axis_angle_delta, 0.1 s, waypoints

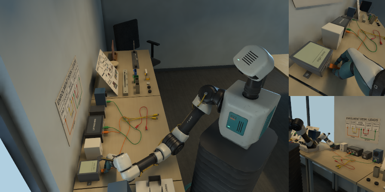R 550 -460 37, 38 -24 -89, -59 -81 -3, 5, tips 13 33 124, 15 60 126, 7 45 65, -10 42 58, -22 41 52. Base. Camera 902 224 1048, -57 -59 -58, -71 70 -1

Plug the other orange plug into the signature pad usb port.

position: 0.3 -0.1 0.0; gripper: 0.0; thumb: 0.3 0.8 -0.2; index: 0.1 -0.8 -0.2; middle: 0.0 0.0 0.1; ring: 0.0 0.0 0.0; little: 0.1 0.0 0.1
base: 0.0 0.0 0.0
